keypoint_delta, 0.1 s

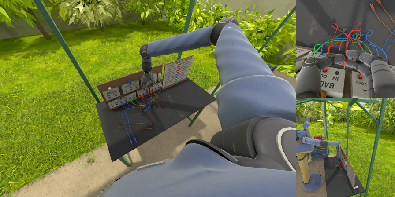R 0 652 696, 4 100 7, -81 7 -59, 2, tips 0 -14 159, 15 10 160, -15 12 161. Base. Head -23 49. Camera 914, 0 76 65, 100 0 0

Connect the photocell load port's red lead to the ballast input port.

R504515525501499498507499505t500515490i500489493m500486492 B500500500
